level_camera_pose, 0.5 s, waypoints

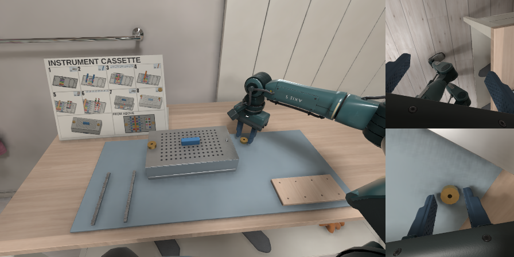R 192 451 483, 0 100 0, -71 0 71, 40. L -487 327 8, -1 100 0, 30 0 95, 110. Base. Camera 1309, 0 65 76, 100 0 0
R548613371500600500429500571040 L378582252499600500530500595110 B500500500

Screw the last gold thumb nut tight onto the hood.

R548616371500600500428500570000
